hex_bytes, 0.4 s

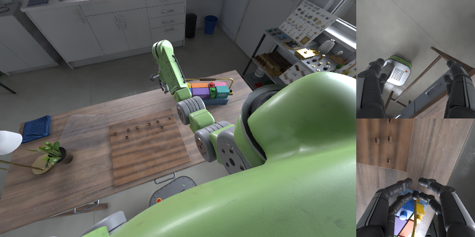R -67 630 569, 0 100 0, -52 0 86, 12, tips 18 -14 147, 18 14 146, -18 15 147, -18 -15 147. L -532 662 -338, 0 100 0, -84 0 55, 126, tips 18 74 147, 18 -74 147, -18 -74 147, -18 74 147. Base. Head -30 60. Camera 787, 0 87 50, 100 0 0

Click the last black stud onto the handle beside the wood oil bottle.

52A8849B27FF804AAEE758008008008008008008008008008008008007FB7FF7FD800800800000800800800800800800800800800800800800800800800800800
